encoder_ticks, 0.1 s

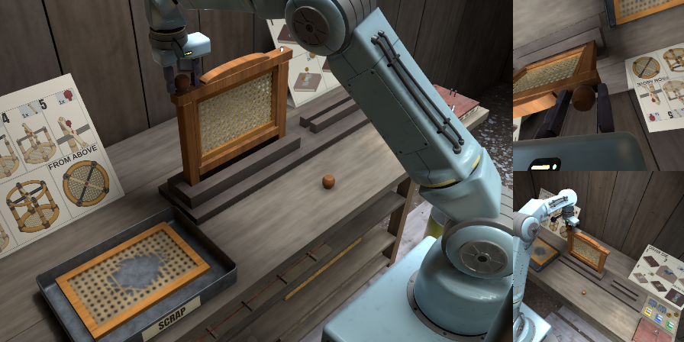R joints -25 38 -17 66 -16 93 -14, 637 166 307, 0 1 -100, 9 100 1, 43. Torso joints 524. Base. Camera -98 618 779, 58 -52 -63, -67 -74 0
1767,2481,1855,2797,1862,3103,1889,43,524,0,0,2048

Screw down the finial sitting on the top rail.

1804,2456,1937,2833,1818,3072,1618,43,524,0,0,2048
